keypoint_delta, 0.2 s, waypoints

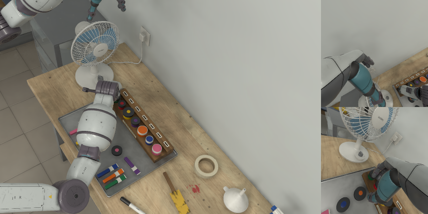R -89 1262 975, -1 100 0, 27 1 96, 57, tips 21 19 153, 34 96 155, 9 96 154. L -116 790 1045, 0 100 0, -80 0 -60, 119, tips 21 14 152, 30 -130 154, 6 -130 154. Base. Camera 1371, 9 79 60, 99 -12 0

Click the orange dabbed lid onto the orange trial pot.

R490508494511500493487500506t500501499i500500500m500500500 L500499500501501501500500501 B500500500
